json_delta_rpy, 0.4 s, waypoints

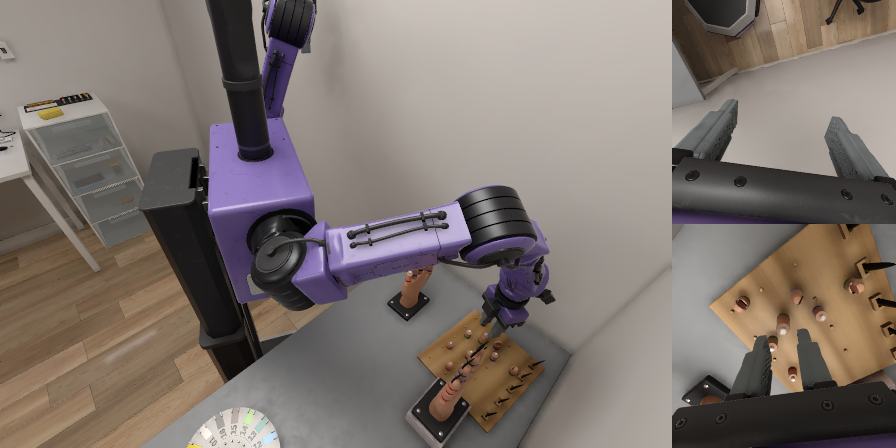R 556 -271 87, -1 0 -100, -9 -100 0, 30. L 250 499 598, 0 0 -100, 0 100 0, 94. Base. Camera 45 -566 816, 22 72 -66, 96 -28 1

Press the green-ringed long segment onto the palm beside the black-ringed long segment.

{"right": {"position": {"x": 0.1, "y": -0.3, "z": -12.1}, "rotation": {"roll": -0.1, "pitch": -0.4, "yaw": -0.1}}, "left": {"position": {"x": -0.5, "y": 0.4, "z": -0.4}}}
